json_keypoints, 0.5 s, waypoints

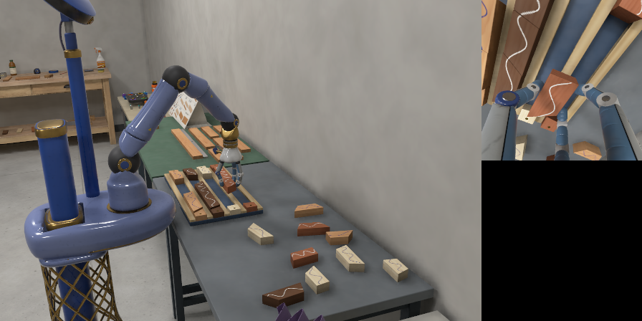R 489 112 97, -1 -1 -100, 100 -4 -1, 50, tips 0 -41 151, 26 15 150, -24 15 150. Base. Camera -66 -1655 807, 30 90 -32, 94 -33 -3
{"arm": {"points": [490.0, 113.8, 216.8, 453.5, 113.9, 97.2, 523.7, 110.9, 96.5], "thumb": [0.0, -41.1, 150.7], "index": [25.6, 15.4, 150.3], "middle": [-24.0, 15.1, 149.7]}, "base": [0.0, 0.0, 0.000]}

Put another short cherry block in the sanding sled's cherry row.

{"arm": {"points": [531.3, 217.4, 213.4, 503.4, 217.5, 93.4, 558.7, 216.9, 93.3], "thumb": [0.0, -35.2, 150.0], "index": [24.0, 11.9, 149.7], "middle": [-22.0, 11.2, 148.7]}, "base": [0.0, 0.1, 0.000]}
